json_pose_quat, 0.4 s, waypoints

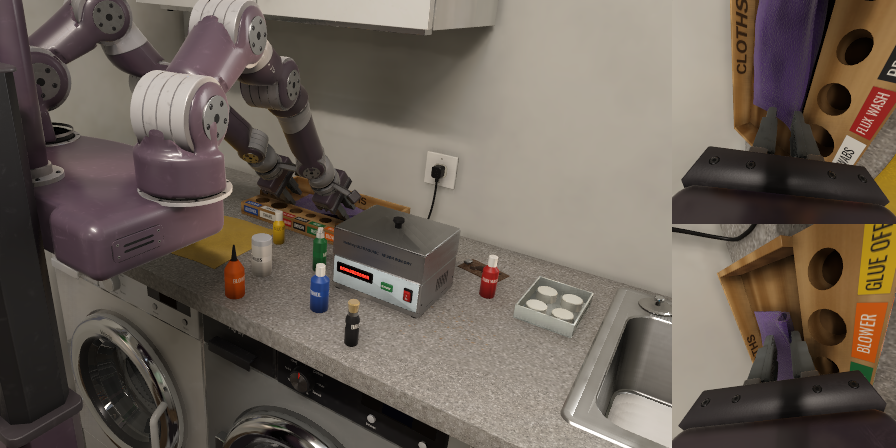R 656 -78 57, 68 -1 -73, -73 -1 -68, 22. L 651 90 56, 67 0 -74, -74 0 -67, 22. Base. Camera -429 -779 579, 76 51 -40, 57 -82 5
{"right": {"position": [0.656, -0.078, 0.057], "rotation": [0.256, -0.659, 0.657, -0.262], "gripper": 0.022}, "left": {"position": [0.651, 0.090, 0.056], "rotation": [0.257, -0.658, 0.661, -0.254], "gripper": 0.022}, "base": [0.000, 0.000, 0.000]}

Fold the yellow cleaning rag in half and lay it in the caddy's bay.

{"right": {"position": [0.634, -0.078, 0.081], "rotation": [0.249, -0.661, 0.660, -0.256], "gripper": 0.027}, "left": {"position": [0.628, 0.090, 0.078], "rotation": [0.250, -0.661, 0.663, -0.248], "gripper": 0.027}}
